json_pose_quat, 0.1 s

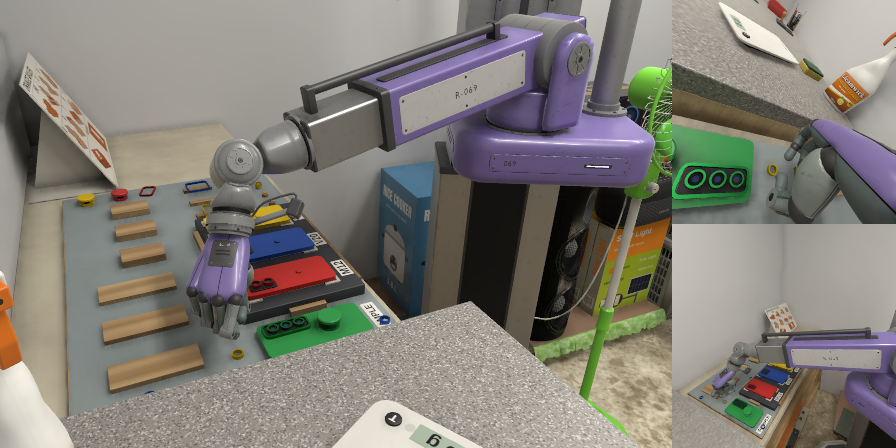R 492 -451 45, 0 -1 -100, 100 -1 0, 4, tips 18 30 104, 18 65 105, 7 35 82, -9 31 77, -18 31 68. Base. Camera 1094 -257 526, -89 -8 -45, -9 100 0
{"arm": {"position": [0.492, -0.451, 0.045], "rotation": [0.001, 0.709, 0.705, -0.003], "gripper": 0.004, "thumb": [0.018, 0.030, 0.104], "index": [0.018, 0.065, 0.105], "middle": [0.007, 0.035, 0.082], "ring": [-0.009, 0.031, 0.077], "little": [-0.018, 0.031, 0.068]}, "base": [0.000, 0.000, 0.000]}

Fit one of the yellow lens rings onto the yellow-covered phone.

{"arm": {"position": [0.501, -0.452, 0.024], "rotation": [0.003, 0.709, 0.705, 0.000], "gripper": 0.005, "index": [0.017, 0.065, 0.105], "middle": [0.006, 0.036, 0.085], "ring": [-0.009, 0.031, 0.078], "little": [-0.018, 0.032, 0.071]}, "base": [0.000, 0.000, 0.001]}
